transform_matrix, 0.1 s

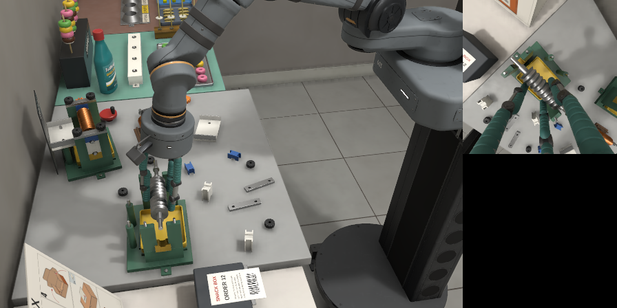R 682 146 125, 15 1 -99, 99 0 15, 52. Base. Camera 648 866 821, -12 -76 -64, -99 16 0
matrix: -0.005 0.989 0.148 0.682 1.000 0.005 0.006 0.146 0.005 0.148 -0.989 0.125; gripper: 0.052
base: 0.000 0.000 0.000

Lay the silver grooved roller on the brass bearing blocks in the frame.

matrix: -0.006 0.988 0.152 0.682 1.000 0.005 0.006 0.147 0.006 0.152 -0.988 0.103; gripper: 0.042
